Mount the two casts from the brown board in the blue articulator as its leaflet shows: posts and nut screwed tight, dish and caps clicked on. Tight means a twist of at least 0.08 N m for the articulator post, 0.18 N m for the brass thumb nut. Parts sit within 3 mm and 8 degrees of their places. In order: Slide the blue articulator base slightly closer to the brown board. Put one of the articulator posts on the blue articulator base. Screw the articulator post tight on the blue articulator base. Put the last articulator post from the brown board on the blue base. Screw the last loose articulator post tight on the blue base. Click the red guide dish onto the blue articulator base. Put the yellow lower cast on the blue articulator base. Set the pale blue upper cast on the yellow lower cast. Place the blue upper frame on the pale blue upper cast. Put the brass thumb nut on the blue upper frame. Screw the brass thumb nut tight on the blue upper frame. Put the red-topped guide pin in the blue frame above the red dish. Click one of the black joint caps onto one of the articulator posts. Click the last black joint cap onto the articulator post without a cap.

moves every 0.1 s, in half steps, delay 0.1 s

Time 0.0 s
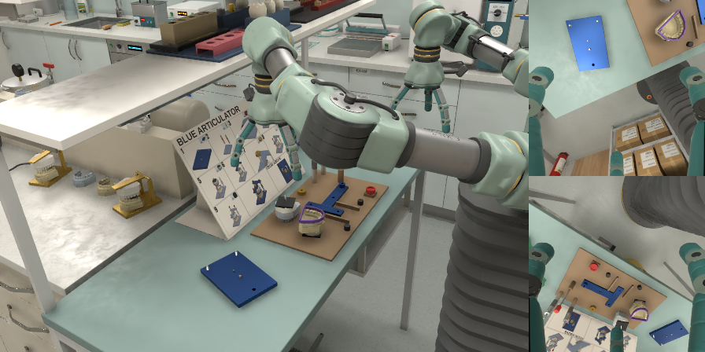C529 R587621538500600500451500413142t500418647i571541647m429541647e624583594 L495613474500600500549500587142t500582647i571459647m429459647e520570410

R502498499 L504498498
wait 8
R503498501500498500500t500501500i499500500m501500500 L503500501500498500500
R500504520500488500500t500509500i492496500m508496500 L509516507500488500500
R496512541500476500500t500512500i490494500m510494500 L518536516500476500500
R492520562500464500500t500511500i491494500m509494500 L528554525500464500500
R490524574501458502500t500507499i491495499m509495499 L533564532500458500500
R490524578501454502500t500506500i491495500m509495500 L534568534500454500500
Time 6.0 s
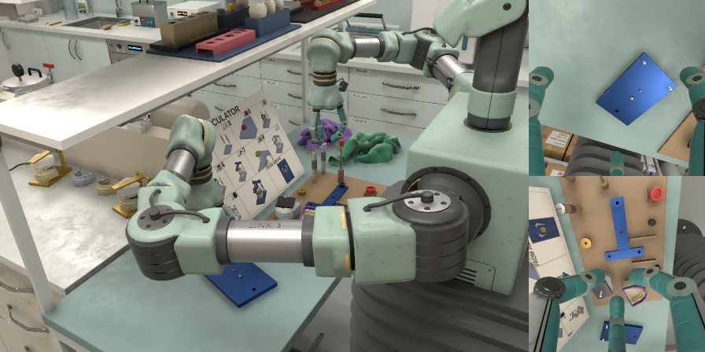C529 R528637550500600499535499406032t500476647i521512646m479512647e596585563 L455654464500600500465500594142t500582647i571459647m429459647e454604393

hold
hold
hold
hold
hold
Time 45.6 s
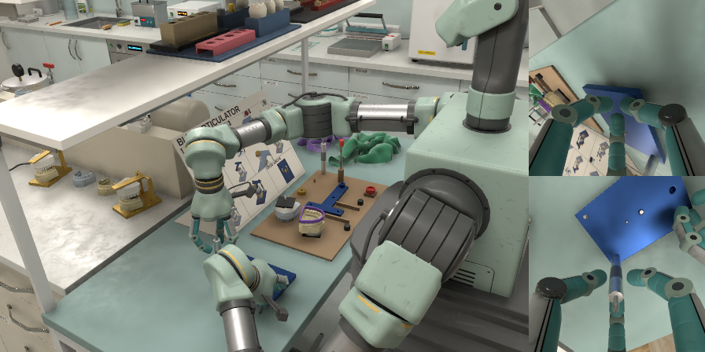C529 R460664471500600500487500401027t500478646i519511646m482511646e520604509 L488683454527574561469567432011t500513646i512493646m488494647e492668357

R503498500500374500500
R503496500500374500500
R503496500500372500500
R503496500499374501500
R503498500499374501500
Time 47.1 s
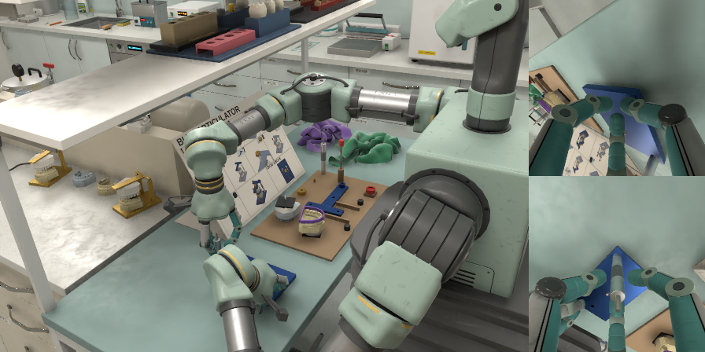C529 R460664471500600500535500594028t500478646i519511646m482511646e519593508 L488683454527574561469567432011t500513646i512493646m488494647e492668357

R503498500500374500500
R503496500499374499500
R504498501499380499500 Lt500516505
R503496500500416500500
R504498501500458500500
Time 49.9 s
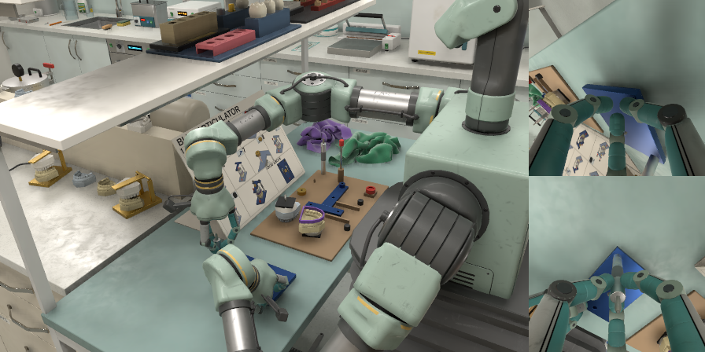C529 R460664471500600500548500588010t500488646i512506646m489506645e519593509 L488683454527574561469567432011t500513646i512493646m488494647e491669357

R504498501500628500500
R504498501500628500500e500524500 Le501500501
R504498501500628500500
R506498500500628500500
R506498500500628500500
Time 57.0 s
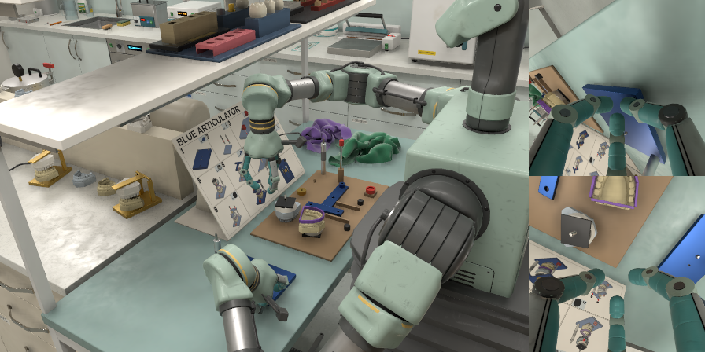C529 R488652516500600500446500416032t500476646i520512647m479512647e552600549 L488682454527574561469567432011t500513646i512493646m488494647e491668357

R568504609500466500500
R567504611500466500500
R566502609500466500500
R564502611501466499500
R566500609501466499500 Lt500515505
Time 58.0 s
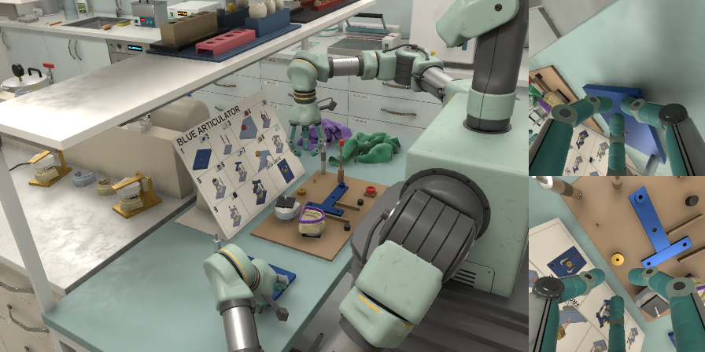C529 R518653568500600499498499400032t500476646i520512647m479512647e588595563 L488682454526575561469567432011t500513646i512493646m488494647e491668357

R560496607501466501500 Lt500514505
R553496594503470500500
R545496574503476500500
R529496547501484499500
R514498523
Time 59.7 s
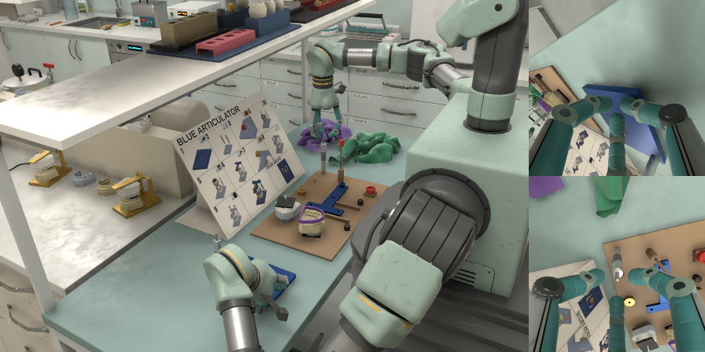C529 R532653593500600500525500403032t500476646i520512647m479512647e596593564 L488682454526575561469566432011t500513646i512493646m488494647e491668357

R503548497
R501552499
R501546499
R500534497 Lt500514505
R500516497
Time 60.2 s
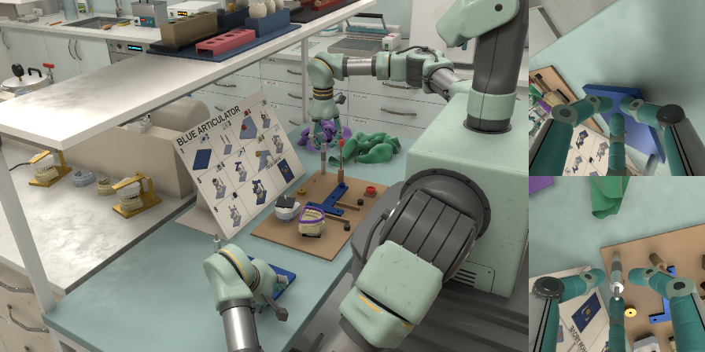C529 R532663593501600500525500403032t500476646i520512647m479512647e596598564 L488682454526575561469566432011t500512647i512493646m488494647e491668357

Lt500514504
hold
R501498499
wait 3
Rt500508500i492496500m508496500
Rt500503499i496498498m504498498
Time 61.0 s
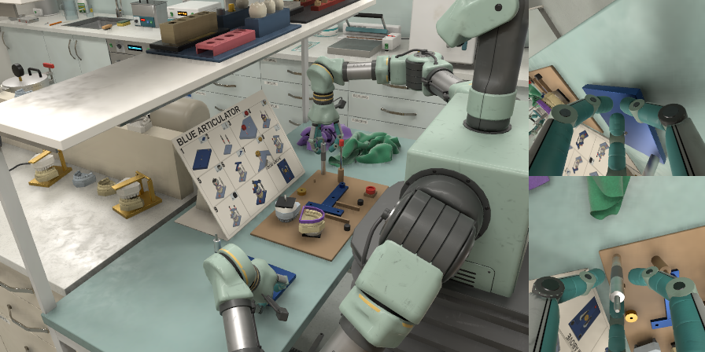C529 R532665593500600500525500403032t500476646i520512647m479512647e596599564 L488683454526575561469566432011t500513646i512493646m488494647e491668357

Rt500512495i484491492m516491492
Rt500504500i496498500m504497500
Rt500501502i500500503m500500503
Rt500503498i495497497m505497497
Rt500514491i481489486m519489486
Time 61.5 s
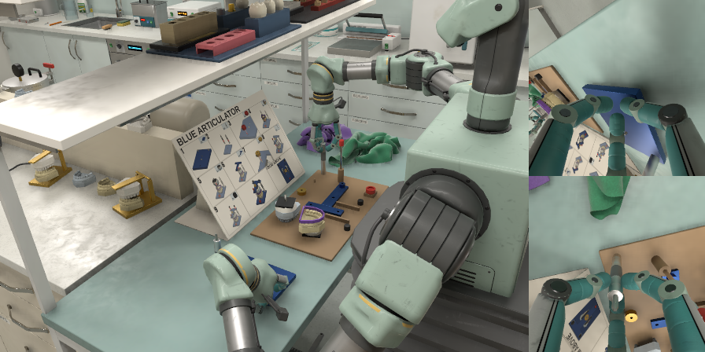C529 R532665593500600500525500403013t500484645i512507645m488507645e596599564 L488683454526575561469566432011t500513646i512493646m488494647e491668357

Rt500523484i471483474m529483474
R500486497t500522486i473485477m527485477
R500468497i474485478m526485478
R499452490501498501500m526485479
R495446477501494501500
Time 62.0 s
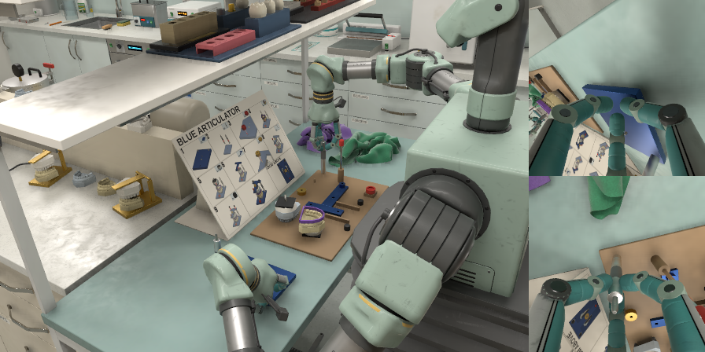C529 R532664593500600500525500403009t500486644i510506643m490506643e596599564 L488683454526575561469566432011t500513646i512493646m488494647e491668357

R483450452500486500500
R469460421500478500500
R460470394500470500500
R456474378500466500500
R454474374499464499500
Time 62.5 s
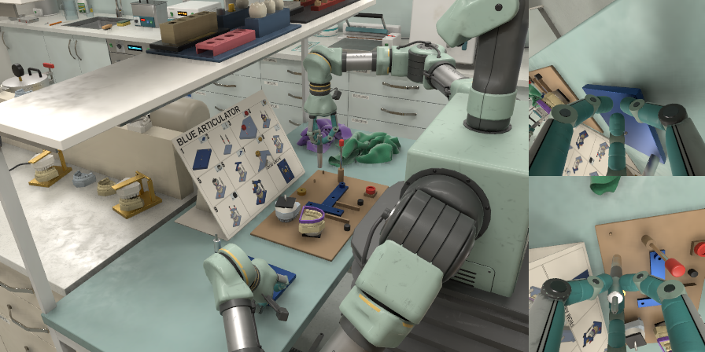C529 R527654581500600500536500407009t500486644i510506643m490506643e596594564 L488683454526575561469566432011t500513646i512493646m488494647e491668357

R453474372499464499500
R453474372499464499500
R454474374500464500500
R453474375499462501500
R454474374499462501500
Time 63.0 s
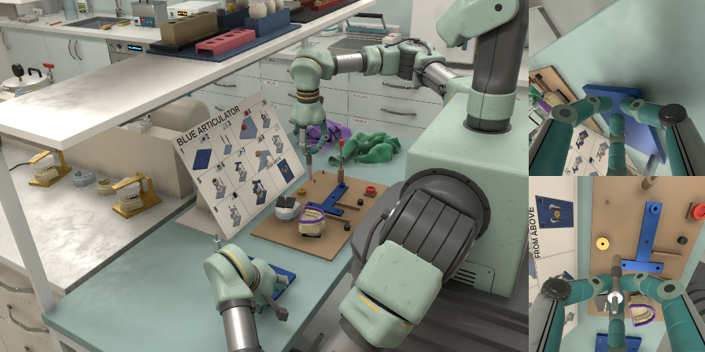C529 R517649554500600501560500420009t500486644i510506643m490506643e587591563 L488683454526575561469567432011t500513646i512493646m488494647e491668357

R450478378499464499500
R444486381499464499500
R433502386499464499500
R424516392500462500500
R419526398500464500500
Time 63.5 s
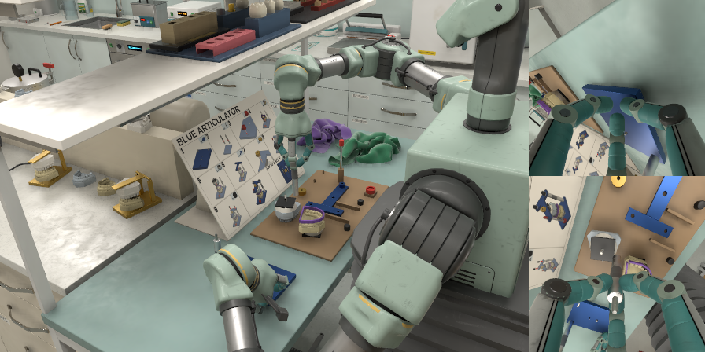C529 R507645530501600500579500438009t500486644i510506643m490506643e568589557 L488683454526575561469567432011t500513646i512493646m488494647e491668357

R417530402500464500500
R414530402499464501500
R414532402499464501500
R417530405499464501500
R419530409500466500500
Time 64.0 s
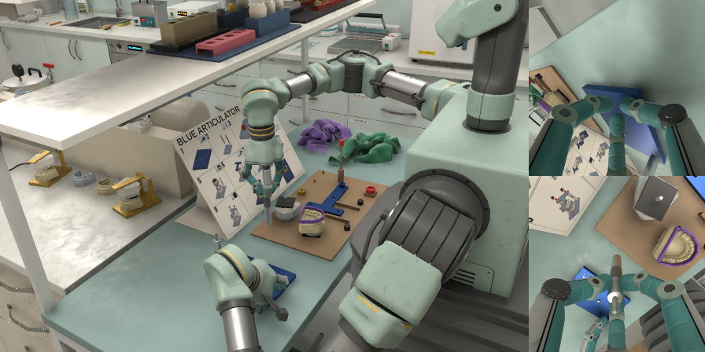C529 R486653505501600500594499465009t500486644i510506643m490506643e545591543 L488683454527575561469567432011t500513646i512493646m488494647e491668357

R431526422501470501500
R450524440500478503500
R472516466500486503500
R489508486 Lt500515506
hold
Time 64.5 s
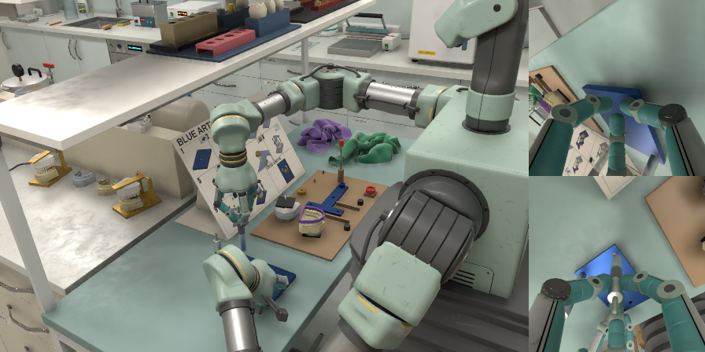C529 R472659489501600501599499485009t500486644i510506643m490506643e530594528 L488683454527574561469567432011t500512646i512493646m488494647e491668357

hold
hold
Lt500515505
hold
R504498504
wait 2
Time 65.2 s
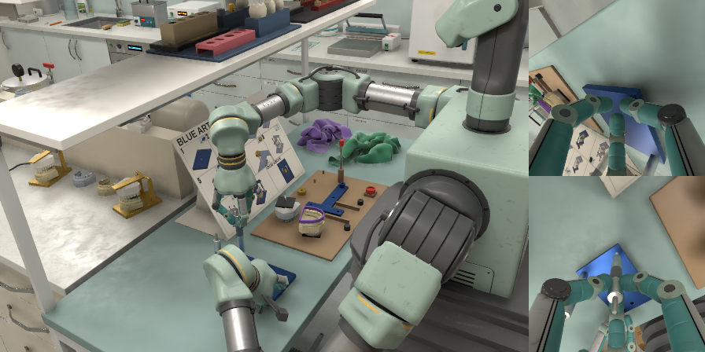C529 R472659488501600501599500486009t500486644i510506643m490506643e530595527 L488683454527574561469567432011t500513646i512493646m488494647e491668357

hold
R504502501500500503500
R504506501
R504508501499500504500
R504508499 Lt500516505
R504508501
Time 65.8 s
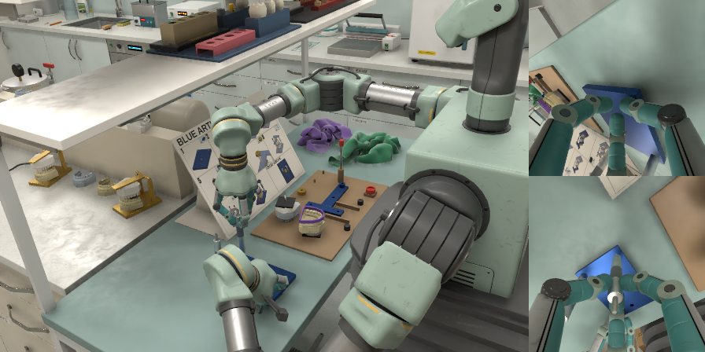C529 R472660489499600501599501486009t500486644i510506643m490506643e531596528 L488683454527574561469567432011t500513646i512493646m488494647e491668357

R504510501
R503512503
R503514500
hold
R501504499
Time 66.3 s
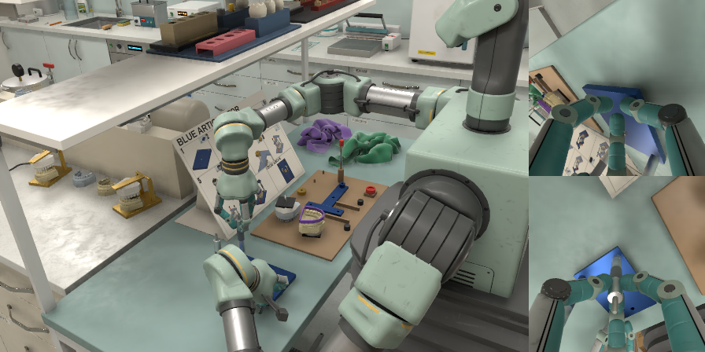C529 R472663489498600500599502486009t500486644i510506643m490506643e531598529 L488683454527574561469567432011t500513646i512493646m488494647e491668357

hold
R503502500
hold
R503502500500506500500
R503502500500542500500
R503502500499582499500
R501502501499610499500
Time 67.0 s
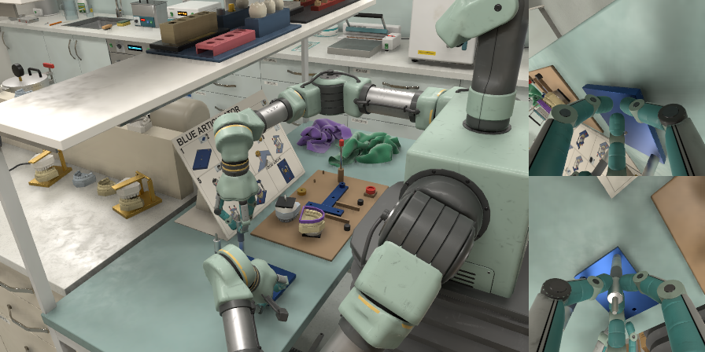C529 R472664489498600500598502480009t500486643i510505643m490506643e531598529 L488683454527574561469567432011t500513646i512493646m488494647e491668357

R501502501499620499500
R501502501499622499500e499534496
R501502501497624500500 Lt500516505
R501502501497624500500
R503502503500624500500
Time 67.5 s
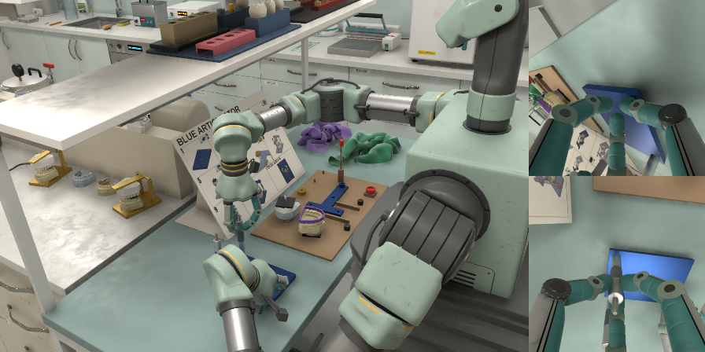C529 R472664489499600500548500412009t500486643i510506643m490506643e531604528 L488683454527574561469567432011t500513646i512493646m488494647e491668357

R503502503500624500500
R503502503499624499500
R503502503499622499500e499538490
R503502503499622499500e499532490
R503502503499622499500
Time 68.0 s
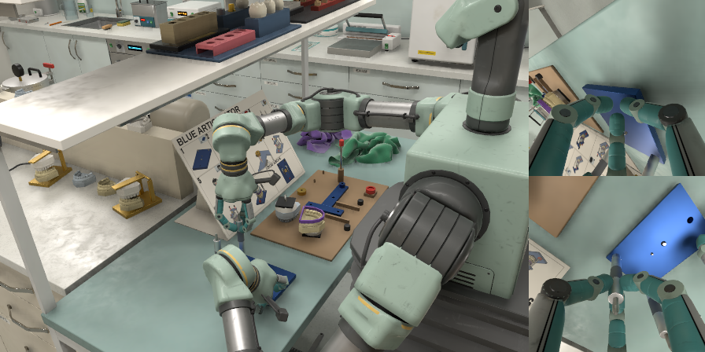C529 R472664489499600500466499406009t500487643i510506643m490506643e531610527 L488683454527574561469567432011t500513646i512493646m488494647e491668357

R503502503500618500500e499518493
R504502501500582500500
R504502501501542499500
hold
hold
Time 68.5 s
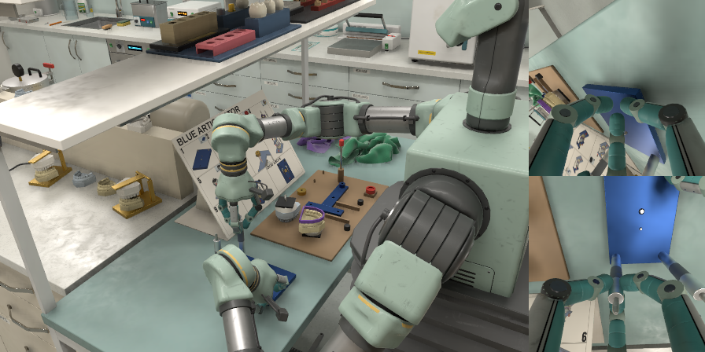C529 R472664489499600500408500460009t500487643i510506643m490506643e531614526 L488683454527574561469567432011t500513646i512493646m488494647e492668357

hold
Rt500511494i486492491m514491491
Rt500499500i499500500m501500500
Rt500499500i501500500m499501500
Rt500497500i502501500m498501500 Lt500516506
Rt500497500i502501500m497501500
Rt500494501i506503501m494503501
Rt500494502i509505502m492504502
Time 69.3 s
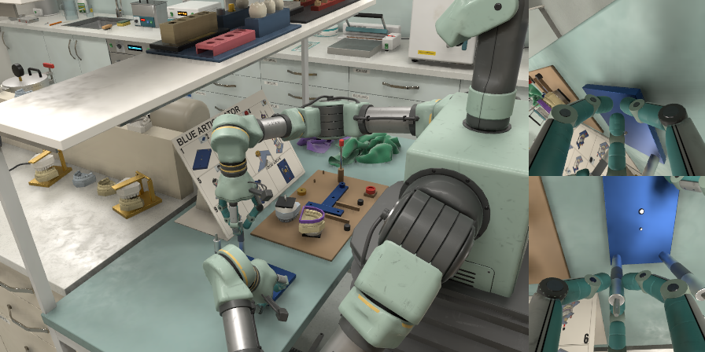C529 R472664489500600500408500461015t500484643i513507644m487508644e531614526 L488683454527574561469567432011t500513646i512493646m488494647e492668357

Rt500495502i507504502
Rt500496502
Ri502501501m498501501
R501496501500478500500t500498501
R501496501500436500500
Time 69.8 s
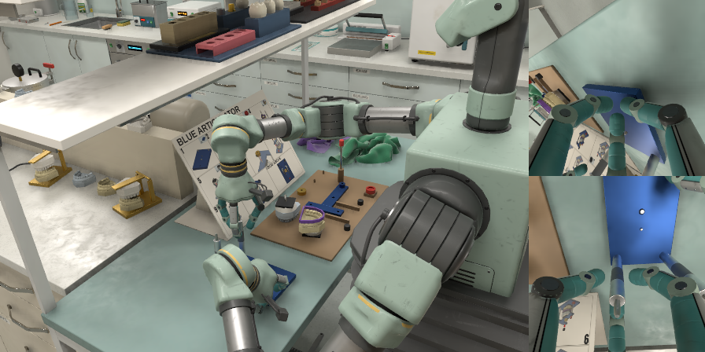C529 R472664489500600500408500461032t500476646i521512646m479512646e531614526 L488682454527574561469567432011t500513646i512493646m488494647e492668357

R501496501500396500500
R503498500499376501500m499500500 Lt500516505
R503496500499370501500
R503498500500370500500
R503496500500370500500
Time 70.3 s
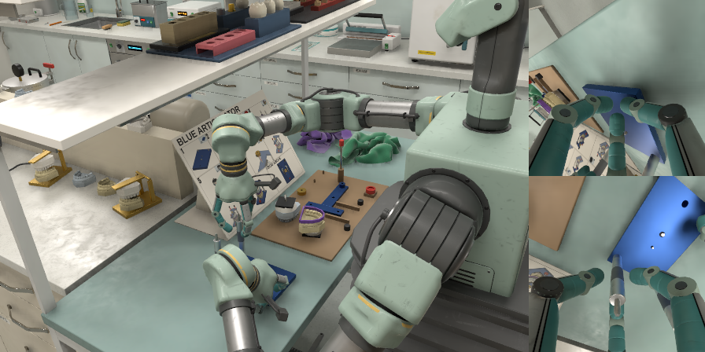C529 R472664489500600500455500411034t500475647i522512647m478512647e531609528 L488682454527574561469567432011t500513646i512493646m488494647e492668357

R503498500500372500500
R503496500500372500500
R503496500500370500500
R503496500500370500500e497480497
R501496499500370500500 Le503504503
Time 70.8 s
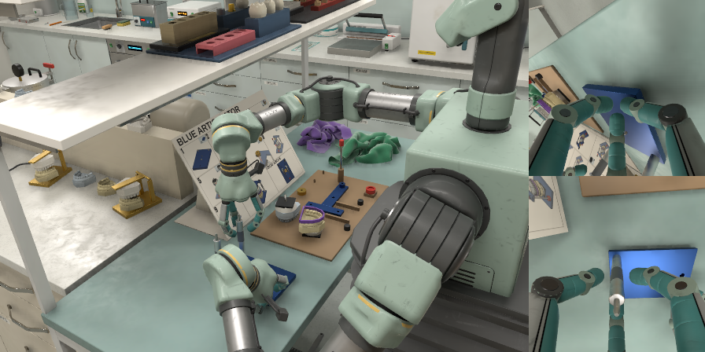C529 R472664489500600500550500414034t500475647i522512647m478512647e530601528 L488682454527574561469567432011t500513646i512493646m488494647e492668357

R501498499500370500500
R503500500500370500500 Lt500515505
R501496501500370500500
R501494501500372500500
R503496500500370500500
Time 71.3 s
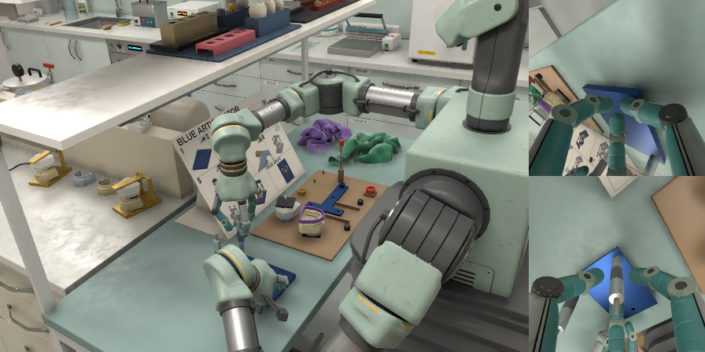C529 R472664489500600500599500485034t500475647i522512647m478512647e530597528 L488683454527574561469567432011t500513646i512493646m488494647e492668357

R503498500500370500500
R503496500500370500500
R503496500500372500500
R501496501500372500500
R501498501500370500500
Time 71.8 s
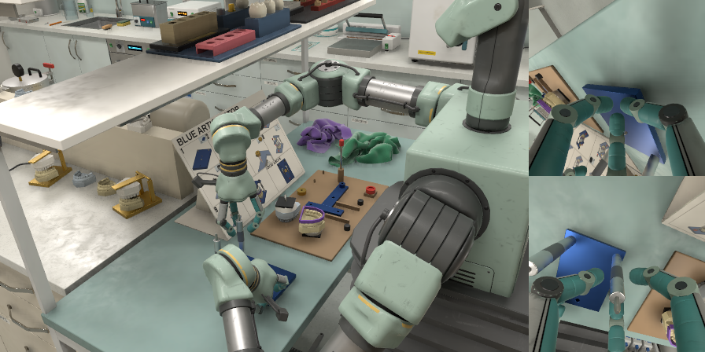C529 R472663489500600501559499581034t500475647i522512647m478512647e530591527 L488683454527574561469567432011t500513646i512493646m488494647e492668357

R501498501499370499500
R503496500499370499500 Lt500515506
R503496500500370500500
R503496500500370500500
R503496500500370500500
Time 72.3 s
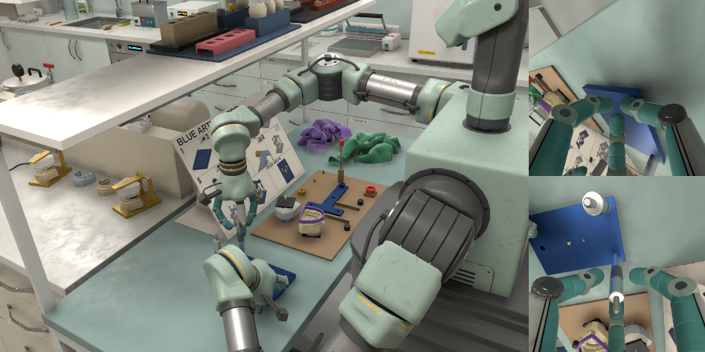C529 R472663489500600500464500593034t500475647i522512647m478512647e529587526 L488683454527574561469567432011t500513646i512493646m488494647e492668357

R503498500500370500500
R503498500500394500500
R501498501500436500500
hold
hold
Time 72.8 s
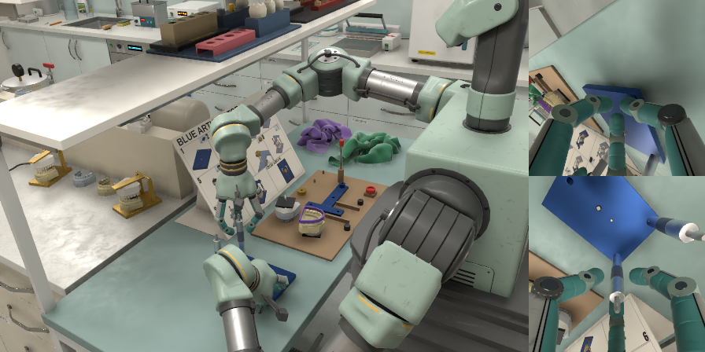C529 R472663489500600501406500534034t500475647i522512647m478512647e529584525 L488682454527574561469567432011t500513646i512493646m488494647e492668357

R503498500
hold
Rt500509500i493496500m507496500
Rt500512500i490494500m510494500 Lt500516505
Rt500508500i493496500m508496500
Rt500506497i492495496m508496496
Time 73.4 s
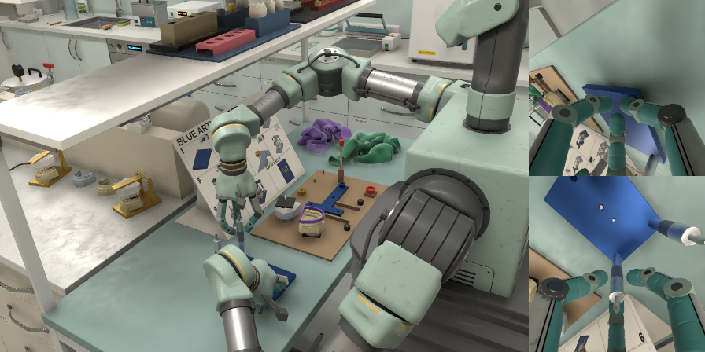C529 R472663489500600501405500532022t500482647i517509647m483510647e529584525 L488682454527574561469567432011t500513646i512493646m488494647e492668357

Rt500513493i484491490m516491490
Rt500519489i476487484m523487484
R501496501500524500500t500519489i476487483m523487484e500514503
R503496500499568501500i477487484
R501496501499610501500
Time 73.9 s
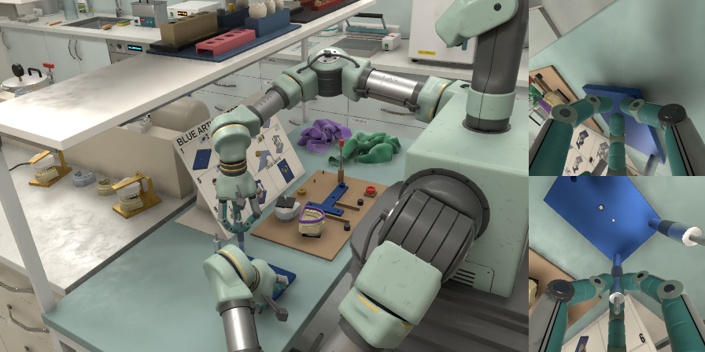C529 R472663489500600500405500533010t500487645i511506645m489507645e529584525 L488683454527574561469567432011t500513646i512493646m488494647e492668357

R503498500500630500500
R503498500500634500500
R503498500500634500500
R503498500500636500500
R503498500500636500500
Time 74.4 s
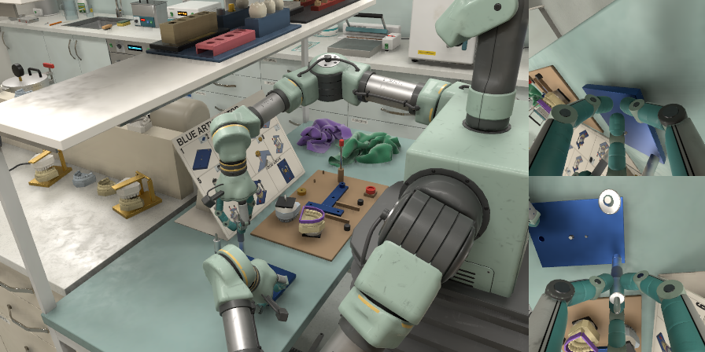C529 R472664489500600500471500596010t500487645i511506645m489507645e529588526 L488683454527574561469567432011t500513646i512493646m488494647e492668357

R503498500500636500500
R503498500500634500500
R503498500500634500500
R503498500500636500500
R503498500500636500500
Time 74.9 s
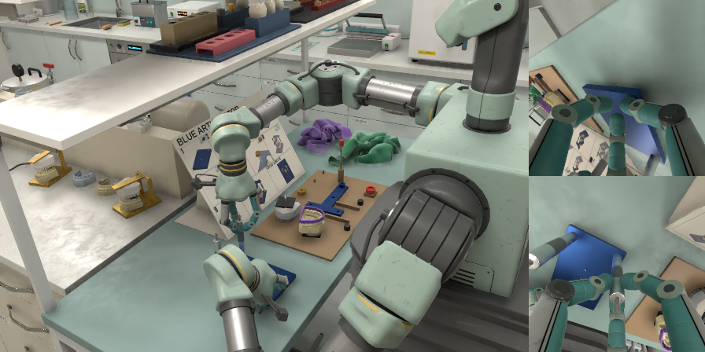C529 R472664489500600500567500574010t500487645i511506645m489507645e530591527 L488683454527574561469567432011t500513646i512493646m488494647e492668357

R503498500500636500500e499530501
R503498500500634500500 Lt500516505
R503498500500634500500
R503498500500634500500
R503498500501636499500
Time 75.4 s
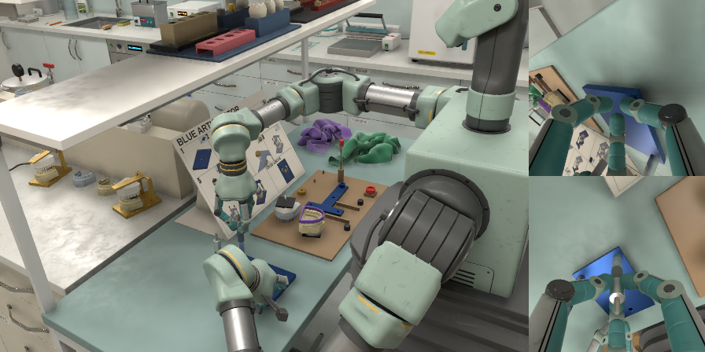C529 R472664489500600500598500480010t500487645i511506645m489507645e530597528 L488683454527574561469567432011t500513646i512493646m488494647e491668357

R503498500501636499500
R503498500500636500500
R503498500500634500500t500518490i477488484m522486485
R503498500500634500500e499536496
R503498500500634500500
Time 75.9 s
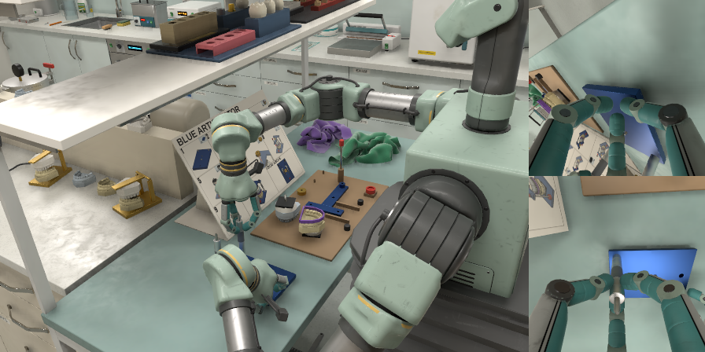C529 R472664489500600500533500406010t500487645i511506645m489506645e530602528 L488683454527574561469567432011t500513646i512493646m488494647e492668357

R503498500500636500500
R503498500500636500500
R503498500500636500500
R503498500500634500500
R503498500500634500500
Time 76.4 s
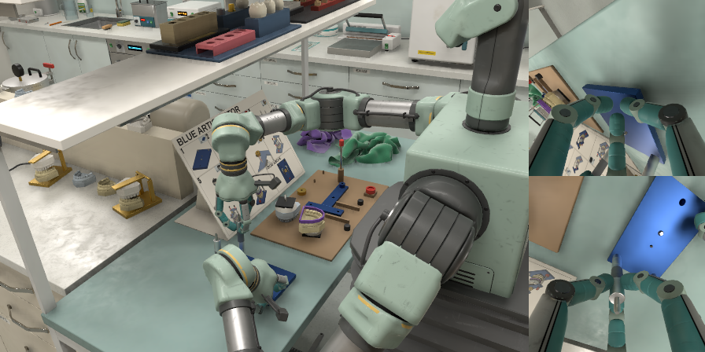C529 R472664489500600500436500423010t500487645i511506645m488506645e531610527 L488683454527574561469567432011t500513646i512493646m488494647e491668357

R503498500500610500500
R503498500500566500500
R503498500500526500500
hold
hold
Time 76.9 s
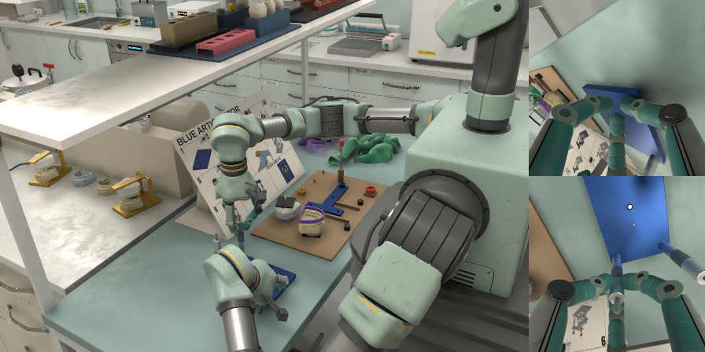C529 R472664489500600500401500483010t500487645i511506645m488506645e531614526 L488683454527574561469567432011t500513646i512493646m488494647e491668357

hold
Rt500509495i488493493m512493493
R501498501t500499500i500499500m501500500
Rt500498500i501500500m499501500
Rt500498500i502501500m498501500
Rt500497500i503502500m497502500
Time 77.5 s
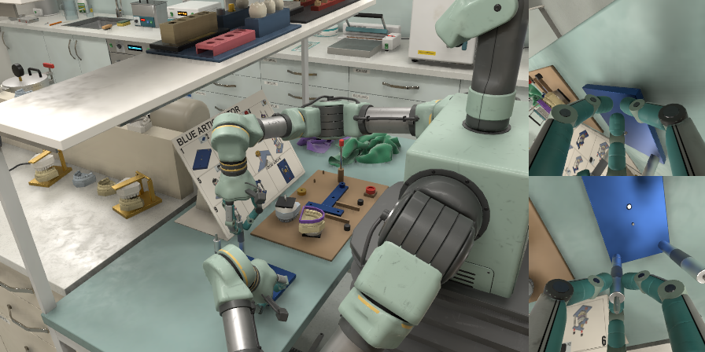C529 R472664489500600500401500483012t500486645i512507645m487507645e531614526 L488683454527574561469567432011t500513646i512493646m488494647e491668357

hold
hold
Rt500498500i502501500m498501500
R503498500500476500500t500497501i502501501m498502501
R503498500500432500500i502501501
R503496500500390500500i502501501e496476501
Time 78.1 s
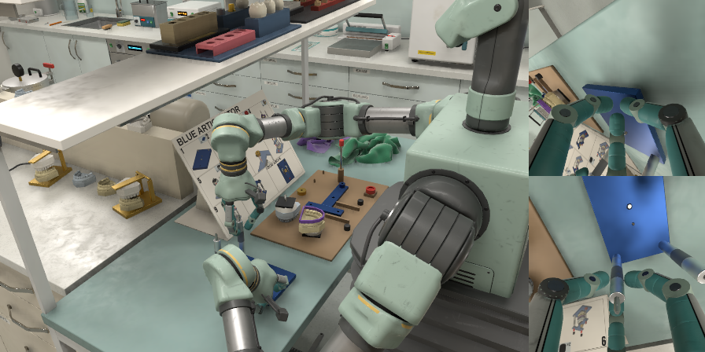C529 R472664489500600500402500480022t500481646i516509646m483509646e531614526 L488683454527574561469567432011t500513646i512493646m488494647e491668357

R503498500500370500500m499501500
R503496500500366500500t500499500 Lt500515506
R503498500500366500500
R503498500500364500500
R501498501500364500500
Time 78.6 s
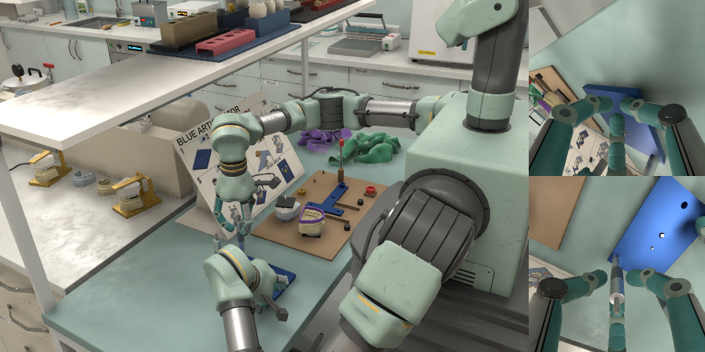C529 R472664489500600500456500410026t500479646i518510647m482511646e531608528 L488682454527574561469567432011t500513646i512493646m488494647e492668357

R501496501500364500500
R501496501500366500500
R503496500500366500500 Lt500516505
R503498500499366499500
R503498500499364499500e497482497
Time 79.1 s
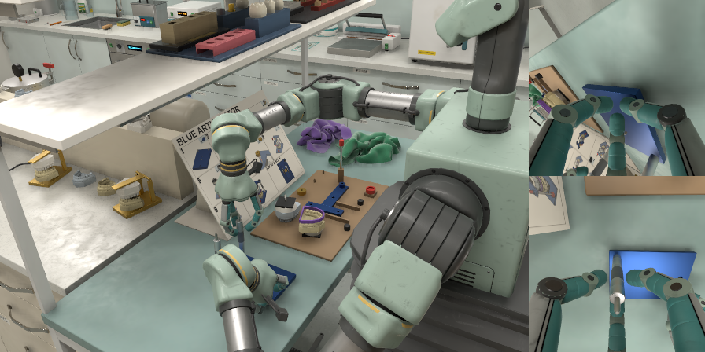C529 R472664489500600500555500417026t500479646i518510647m482511646e530600528 L488682454527574561469567432011t500513646i512493646m488494647e492668357

R503498500500364500500
R503498500499364501500
R503498500499366501500
R503496500500366500500
R503496500500366500500
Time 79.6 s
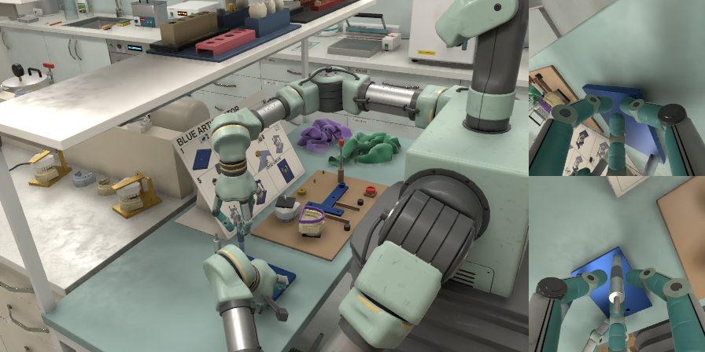C529 R472664489500600500600500495026t500479646i518510647m482511646e530595528 L488683454527574561469567432011t500513646i512493646m488494647e492668357

R501496501500364500500
R501498501500364500500
R501498501500364500500
R503498500500366500500
R503498500500366500500
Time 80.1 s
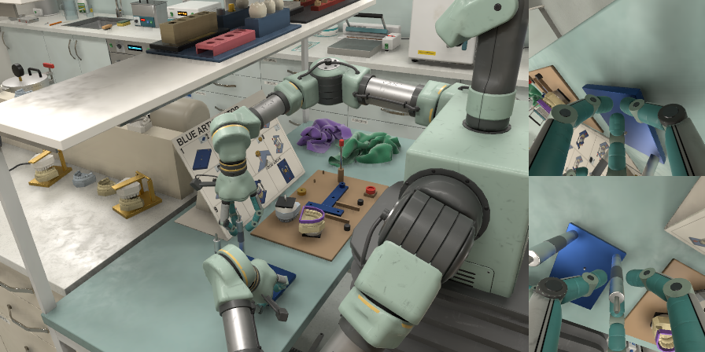C529 R472664489500600501547499588026t500479646i518510647m482511646e529590526 L488683454527574561469567432011t500513646i512493646m488494647e492668357

R503496500500366500500
R503498500500364500500
R503496500499364499500e500494497
R503498500500364500500
R503498500499366499500
